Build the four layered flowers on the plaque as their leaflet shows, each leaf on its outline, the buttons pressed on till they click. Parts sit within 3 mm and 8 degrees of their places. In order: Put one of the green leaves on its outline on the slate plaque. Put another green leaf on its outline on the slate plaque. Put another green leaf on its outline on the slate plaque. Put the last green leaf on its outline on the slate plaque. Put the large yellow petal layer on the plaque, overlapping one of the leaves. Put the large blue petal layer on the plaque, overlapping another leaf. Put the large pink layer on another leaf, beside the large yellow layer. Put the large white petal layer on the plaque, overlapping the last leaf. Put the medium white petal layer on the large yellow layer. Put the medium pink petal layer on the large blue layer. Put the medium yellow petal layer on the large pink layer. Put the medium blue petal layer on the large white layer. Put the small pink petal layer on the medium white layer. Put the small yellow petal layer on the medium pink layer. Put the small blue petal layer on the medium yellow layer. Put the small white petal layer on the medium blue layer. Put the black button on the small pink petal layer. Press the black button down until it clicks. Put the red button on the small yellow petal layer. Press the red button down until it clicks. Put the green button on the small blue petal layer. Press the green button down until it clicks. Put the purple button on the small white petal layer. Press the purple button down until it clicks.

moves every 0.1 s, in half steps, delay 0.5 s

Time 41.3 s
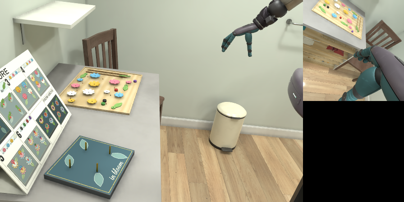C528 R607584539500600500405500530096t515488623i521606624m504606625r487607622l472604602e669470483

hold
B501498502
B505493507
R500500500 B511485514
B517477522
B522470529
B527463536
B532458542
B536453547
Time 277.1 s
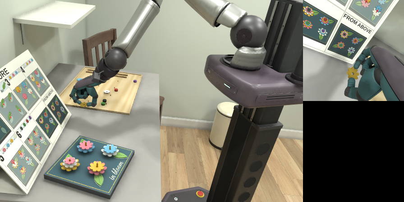C528 R451632463499600498403500525013t518527606i517565608m506544568r490541560l479540554e516516508

R534520376
R532524396
R524526426
R518524454
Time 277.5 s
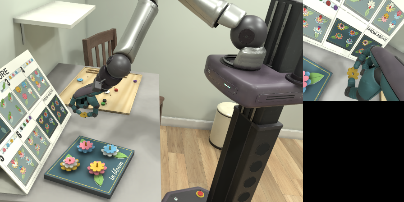C528 R456632441500600497404501527013t517527607i517565608m506544566r490542559l478541553e509517497

R510516477
R506510491
hold
hold
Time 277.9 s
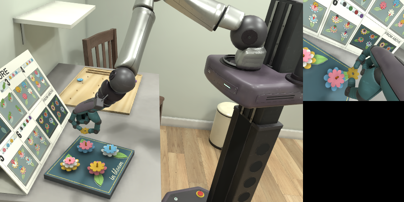C528 R460635426500600498404501527013t517527607i517565608m506544566r490542559l478541553e504523485

hold
hold
hold
hold
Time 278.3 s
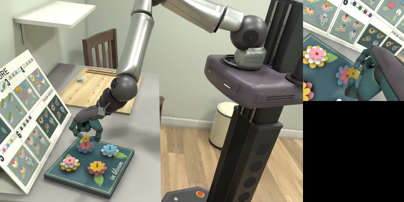C528 R461638423500600497404501527013t517527607i517565608m506544566r490542559l478541553e503525482

R501498502
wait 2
R500500503497502500500
R500504503492504499500
R500506503489506498500
R501510502
R501510502
R503512500
R501512502
R503512500
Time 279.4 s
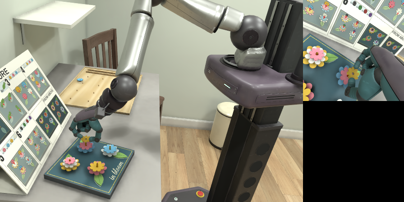C528 R461638423500600495404502528013t517527607i517565608m506544566r490542559l478541553e503526483

R501512502
R501512502e497516502
R501510502t499501499i500498499
Rt499500500i500499500
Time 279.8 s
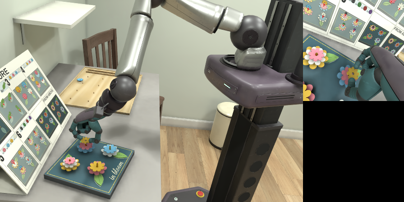C528 R461640423501600492404503529013t517527607i517565608m506544566r490542559l478541553e502527484

Rt500498500i500502500
Rt500495500i500504500
Rt500493500i499508500m500500502r500500502l500500501
Rt500496500i499506500m500499505r500499504
